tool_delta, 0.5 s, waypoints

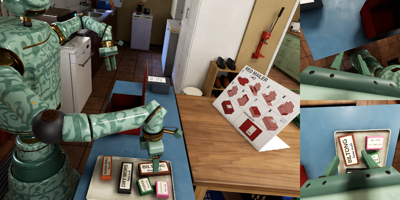R 79 568 544, 14 99 2, 20 -1 -98, 68. L -172 469 1146, 25 94 -25, -50 -10 -86, 40. Base. Camera 628, 6 50 87, 99 -12 0

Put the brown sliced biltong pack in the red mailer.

R494500536500500500500 L500500500 B500500500
